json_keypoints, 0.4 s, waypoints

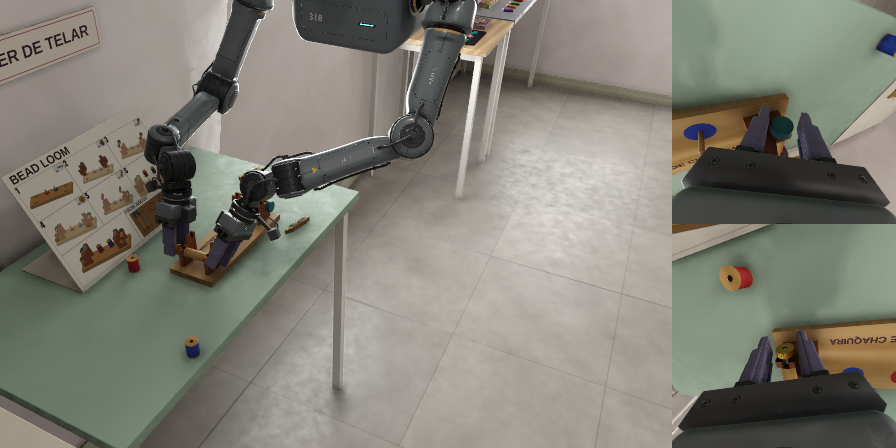R 517 -239 60, 22 -1 -98, -98 0 -22, 36. L 517 -118 58, 48 -31 -82, 87 1 50, 41. Base. Camera 1431 608 952, -75 -34 -57, -43 90 1
{"right": {"points": [490.6, -238.0, 177.0, 544.1, -239.3, 66.1, 489.5, -239.3, 53.8]}, "left": {"points": [460.0, -81.6, 157.0, 543.7, -118.2, 73.5, 491.2, -118.6, 43.1]}, "base": [0.0, 0.0, 0.000]}

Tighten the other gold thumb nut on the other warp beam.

{"right": {"points": [454.4, -236.6, 163.5, 522.7, -236.5, 64.3, 505.3, -236.6, 54.3]}, "left": {"points": [485.0, -81.7, 167.9, 525.1, -118.9, 60.7, 505.3, -118.9, 55.2]}, "base": [-0.2, 0.1, 0.000]}
